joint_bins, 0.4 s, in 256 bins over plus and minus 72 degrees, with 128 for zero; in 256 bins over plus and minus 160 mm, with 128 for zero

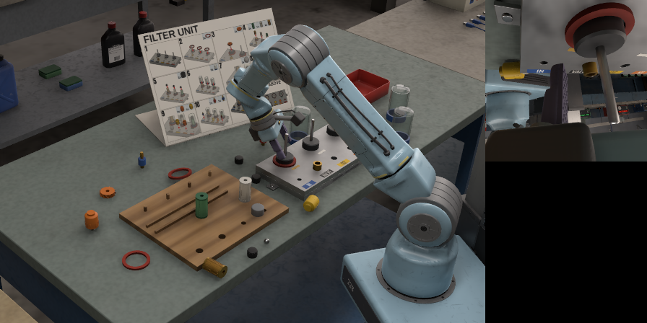R joints 39 44 -36 100 -15 76 -66, 222 -422 923, -42 24 -88, -50 -87 0, 72. Torso joints 511. Base. Camera 802 1040 1918, -26 -80 -55, -96 29 4

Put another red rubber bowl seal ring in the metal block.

122 128 127 117 153 124 151 255 128 128 128 128
